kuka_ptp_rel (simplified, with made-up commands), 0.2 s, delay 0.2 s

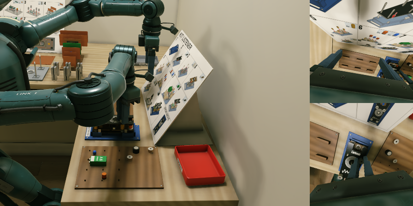R joints 98 8 -92 89 -82 89 -134, 427 39 64, 0 0 -100, 56 -83 0, 14. L joints 112 44 -101 80 105 -98 35, 525 273 155, 0 0 -100, 0 -100 0, 110. Torso joints 284. Base. Camera 409 -849 584, 12 88 -46, 99 -9 7

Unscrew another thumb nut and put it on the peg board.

R: PTP_REL {A1 0.29, A2 -0.02, A3 -0.37, A4 -0.06, A5 0.28, A6 -0.33, A7 13.64}
R: GRIP(29.4)
L: PTP_REL {A1 -0.03, A2 -0.03, A3 -0.01, A4 -0.07, A5 0.00, A6 0.01, A7 -0.04}
